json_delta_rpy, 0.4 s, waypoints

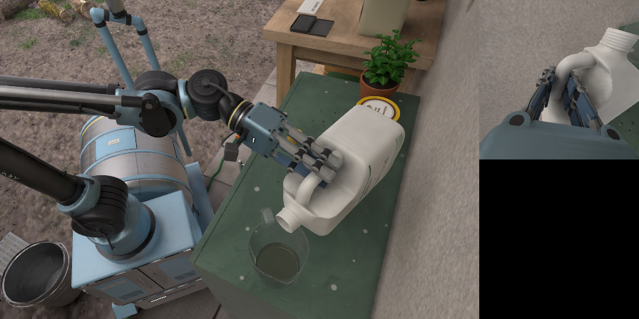R 518 502 282, 79 57 -23, -23 -8 -97, 23. Camera 761 313 712, -59 11 -80, 31 95 -9

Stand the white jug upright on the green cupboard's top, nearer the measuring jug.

{"arm": {"position": {"x": -21.0, "y": 23.4, "z": 21.2}, "rotation": {"roll": -15.7, "pitch": -7.1, "yaw": 0.8}, "grip": 0.00}}
